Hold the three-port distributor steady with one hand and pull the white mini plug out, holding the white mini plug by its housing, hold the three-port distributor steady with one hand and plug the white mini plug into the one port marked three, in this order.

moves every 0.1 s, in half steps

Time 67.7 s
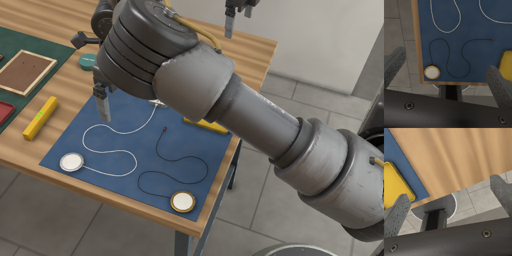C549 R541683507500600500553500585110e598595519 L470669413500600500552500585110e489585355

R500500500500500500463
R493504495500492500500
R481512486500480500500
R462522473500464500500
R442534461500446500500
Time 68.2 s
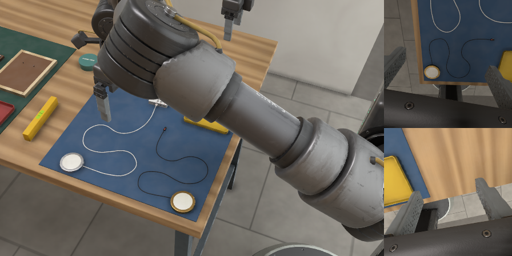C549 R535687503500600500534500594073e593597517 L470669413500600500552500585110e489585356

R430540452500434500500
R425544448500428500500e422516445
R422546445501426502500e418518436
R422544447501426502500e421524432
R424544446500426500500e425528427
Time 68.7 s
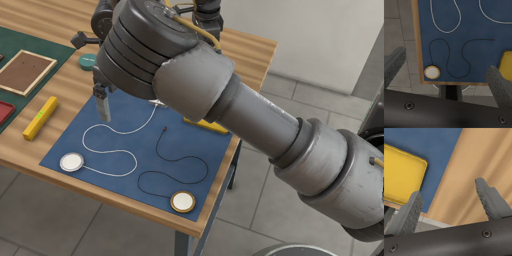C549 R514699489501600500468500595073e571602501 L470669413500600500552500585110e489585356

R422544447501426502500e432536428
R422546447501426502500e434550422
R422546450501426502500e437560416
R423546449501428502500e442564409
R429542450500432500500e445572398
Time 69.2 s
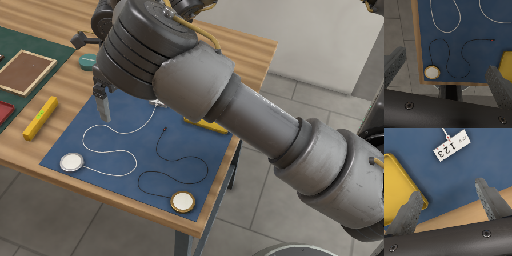C549 R493711475501600500415500553073e553616478 L470669413500600500552500585110e489585356

R444534460500444500500e460564403
R458524470501460502500e474546425
R476512486501478502500e487524457
R491506496501490502500e496510484
Re499502498
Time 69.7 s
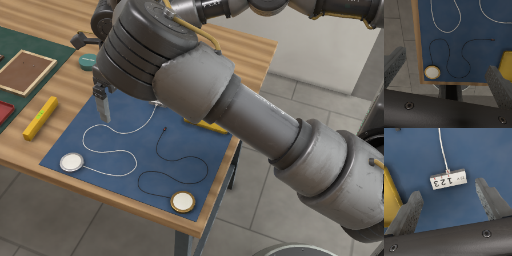C549 R486716469500600500404500528073e547627462 L470669413500600500552500585110e489585356

hold
hold
R500504500
R500508500
R502516499
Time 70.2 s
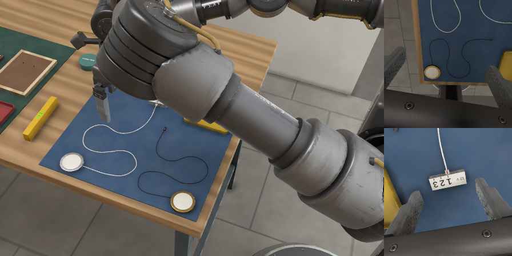C549 R485717469500600500404500528073e547628461 L470669413500600500552500585110e489585356

R500524500
R500530500
R500530500
R500526500
R499518498
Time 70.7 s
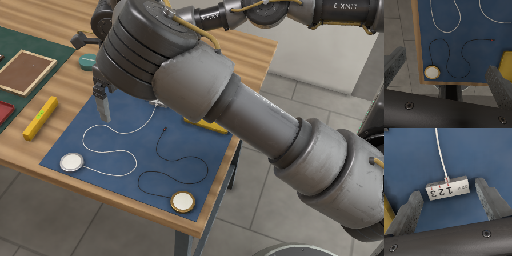C549 R485725469500600500404500528073e547634459 L470669413500600500552500585110e489585356

R499510498
R500504500
hold
hold
R500500500500500500460
R500498500500500500460
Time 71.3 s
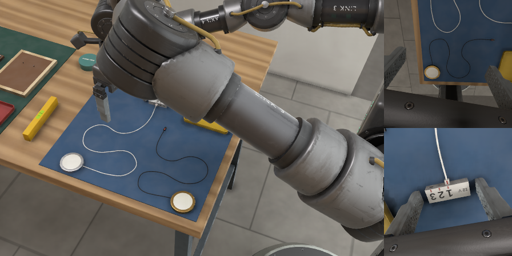C549 R485726469500600500404500528072e547636458 L470669413500600500552500585110e489585356

R500498500500500500460
R500500500500500500460
R500500500500500500460
R500500500498500501490
R500500500500500500490
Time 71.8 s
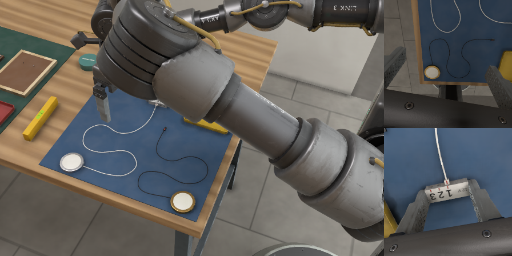C549 R485725469500600500404500528054e547636459 L470669413500600500552500585110e489585356

R500500500500500500490
hold
hold
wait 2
R500482500 L502506508507494496460
R500464500 L504514516517486489460
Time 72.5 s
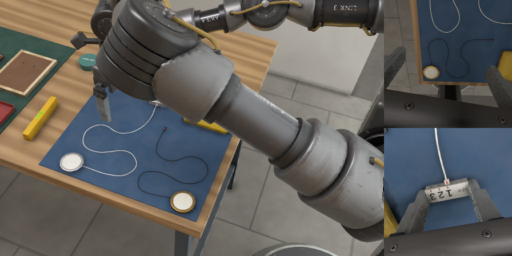C549 R485724469500600500404500528054e547634459 L470670414501600502551498586110e488586355

R502448499502504503500 L507524526525476479460
R505442493503508510500 L510532534532470471500
R506448490505514518500 L511534540538466465500
R508458486508518527500 L513534543539464460500
R510462481510522534500 L513534543537464456460e468616442
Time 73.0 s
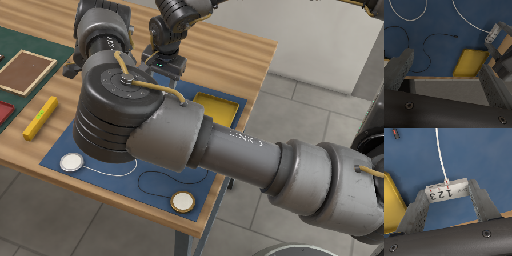C549 R486711467487599506408485537054e552619476 L473678423523591534520462590083e479604341

R509462479507524537500 L512532542534468454460e477642458
R509464479505522538500e529472548 L509532541533470452460e489660472
R510466481503520535500 L508532539531470449466e503654480
R508474486501516527500 L508532539529472445500e515640494
R507484492501510518500 L508530539528476443500e525628509
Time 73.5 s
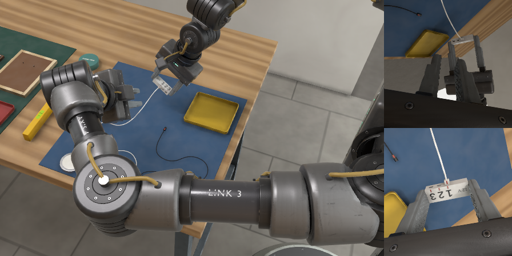C549 R489702462458589516427456553054e559613488 L475686434545561566472440575020e477642335

R503492496500504509500 L508530539528480443500e529610518
R502498499501502502500 L510528538528484443500e532592528
L512528542523488446500e534572550
L515528544519492453500e534552566
L523524545513494470500e526536563
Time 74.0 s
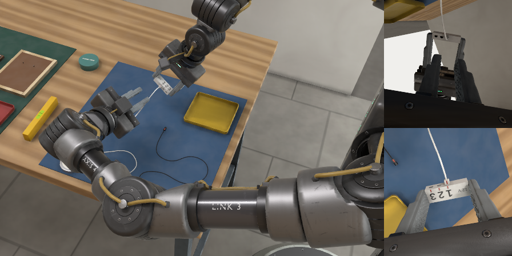C549 R489701462455588517430453554054e559612488 L478694445555519581434450556020e485664346

L527522544507498484500e524522551
R500500500 L527518540e517512543
L524516535e516510537
L516514525e513506527
L511508517
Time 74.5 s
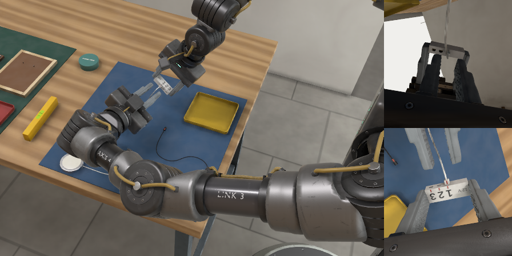C549 R489701462455588517430453554054e559612488 L484698454555512582430453554020e490668357

L505504509
hold
L500500500
hold
hold
L502500503499500498500
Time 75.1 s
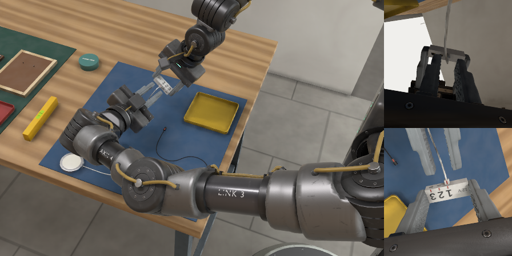C549 R489701462455588517430453554054e559612488 L485699456555512582430453554020e491668358

L504502507
L507506512
L509506516
L508504514
L505504509
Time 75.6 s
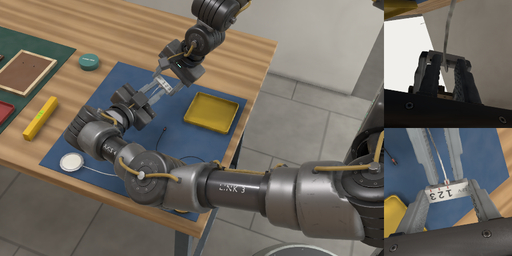C549 R489701462455588517430453554054e559612488 L486701459555512582430454554020e492667362

hold
L501500502
hold
hold
L500500500500500500480
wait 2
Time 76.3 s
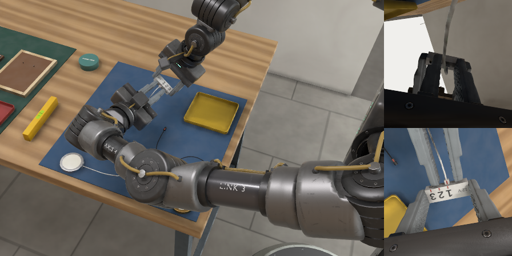C549 R489701462455588517430453554054e559612488 L486701459555512582430454554012e492667362

hold
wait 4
L499500498
L497498495
L494498490
L490498487
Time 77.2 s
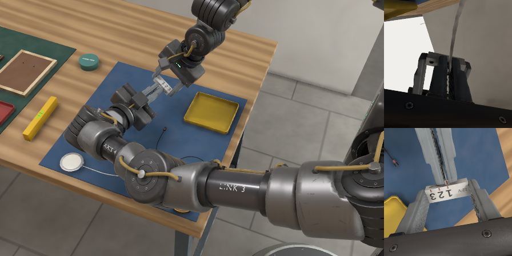C549 R489701461455588517430453554054e559612488 L486701459555512582430454554005e492667362

L488498482
L487498480
L494500481
L502504483
L512508484
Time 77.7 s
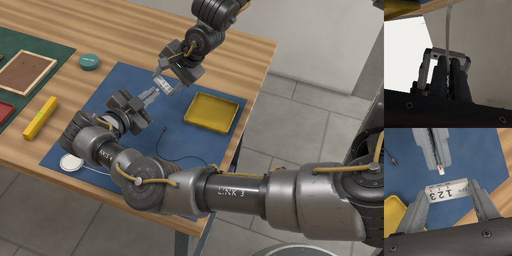C549 R489701462455588517430453554054e559612488 L484701455555512582430454554005e491668358

L518510488
L519510497
L516506505
L514504508
L509504509
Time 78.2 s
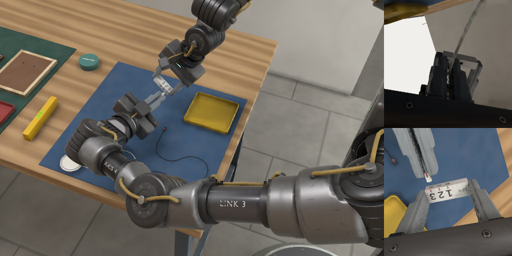C549 R489701462455588517430453554054e559612488 L488703454555512582430454554005e493673355

hold
L501500502
hold
hold
L501498502
L502500503
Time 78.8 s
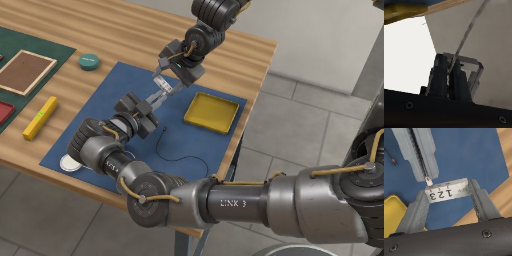C549 R489701462455588517430453554054e559612488 L489703455555512582430454554005e493674355

L506500506
L506500506
L506500506
L507500508
L509500511
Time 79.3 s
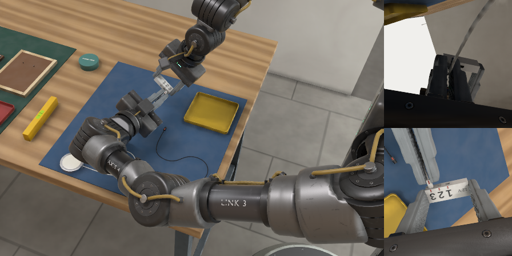C549 R489701462456588518430453554054e559612488 L490703456555512582430454554005e494674356

L510500513502500499500
L510500513
L510502513
L510500513
L510500510
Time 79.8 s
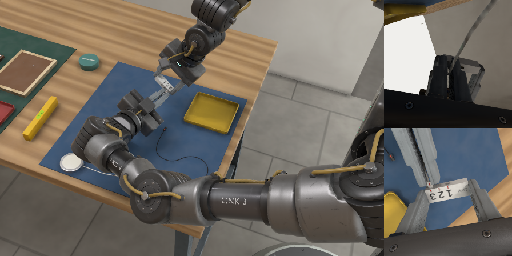C549 R490701463456588519429453553054e559612488 L491704457555511583429454553005e494674357

hold
hold
L507500508
hold
hold
L505498504
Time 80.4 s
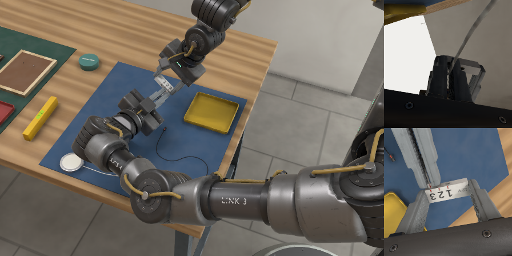C549 R490701463456588519429453553054e559612488 L491704458555511583429454553005e494674358

L504498503
L502498499
L499498494
L497498495498500501500
L497498495
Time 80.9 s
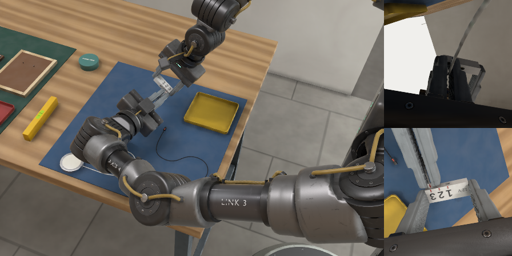C549 R489701462455588517430453554054e559612488 L490703456555512582430454554005e494674356

hold
hold
hold
L499500498500500500515
hold
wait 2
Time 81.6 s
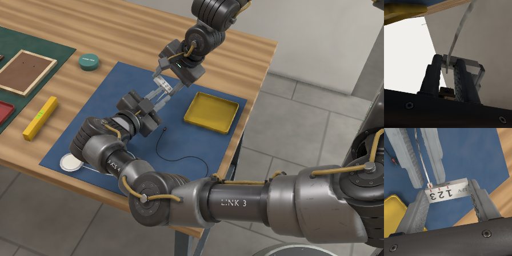C549 R489701462455588517430453554054e559613488 L490703456555512582430454554020e494674356

hold
hold
L501496497
L498492492
L494486481
L490478469
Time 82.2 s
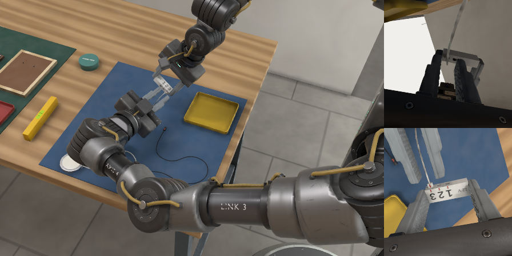C549 R489701462455588517430453554054e559612488 L489701453555512583430454554020e493675354

R500502500499498498500 L485470460
R498506501499496494500 L476464452
R495516503499492487500 L469460449
R492528502498486476500 L466460448
R489538504496480468500 L469464453
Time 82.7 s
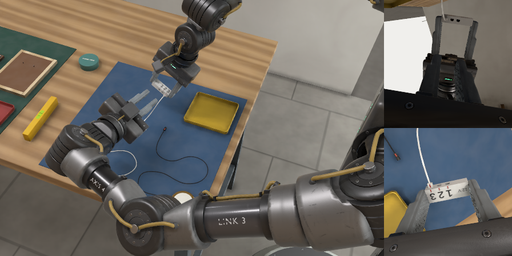C549 R488704462464592514422462549054e557614486 L482692441555513583430454554020e490673342

R487542505495478462500 L479474466
R488542507492476461500 L487484480
R490540506491476464500
R491540512491480471500e463550404 L499498498
R495540516494486481500e476560415
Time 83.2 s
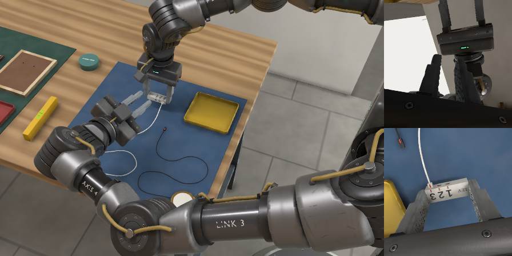C549 R485717465497600501405496531054e548625465 L479688436555512582430454554020e488671339

R498538522496490489500e490556444
R504536523e497542479 L503500501
R505530522
R503524514
R500516504
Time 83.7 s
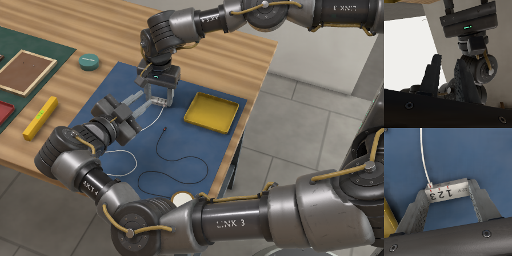C549 R485725470500600499404500528054e547636458 L479689437555512582430454554020e488671339

hold
hold
hold
hold
R501502497500500500517
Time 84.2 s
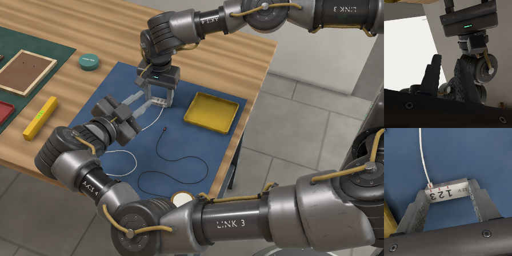C549 R485725470500600500404500528054e547637458 L479689436555512582430454554020e488671339

hold
hold
hold
R501492502
R501482502
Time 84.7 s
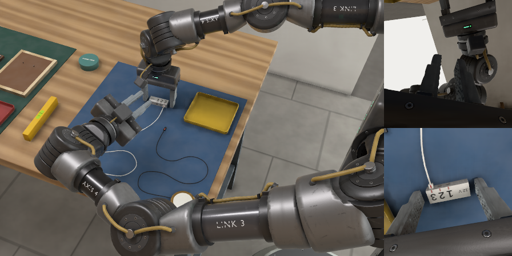C549 R485725469500600500404500528071e547636458 L479689436555512582430454554020e488671339

R501464502
R500444500
R500428500
R502418499
R502422499
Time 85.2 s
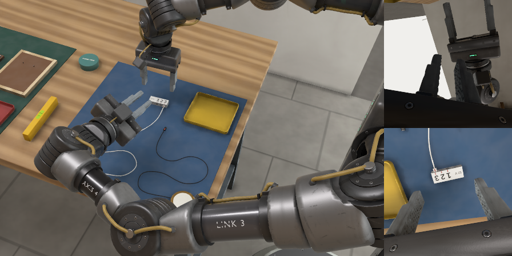C549 R485709469500600500404500528071e547623462 L479689436555512582430454554020e488671339

R502440499
R502464499
R501484502
hold
hold
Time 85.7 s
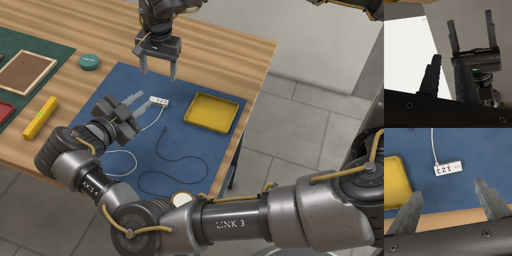C549 R485701469500600500404500528071e548617463 L479689436555512582430454554020e488671339

hold
hold
hold
hold
hold
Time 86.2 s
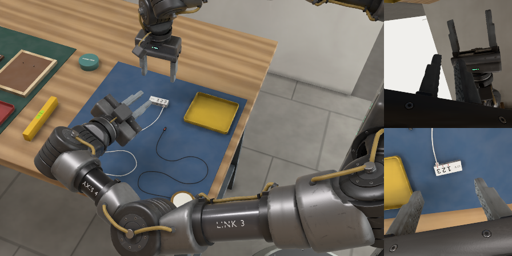C549 R485701469500600500404500528071e548617463 L479689436555512582430454554020e488671339

hold
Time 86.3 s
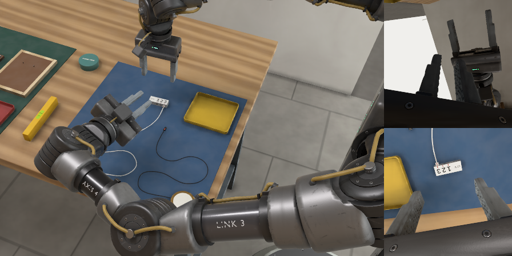C549 R485701469500600500404500528071e548617463 L479689436555512582430454554020e488671339

hold
hold
hold
R500500500
done
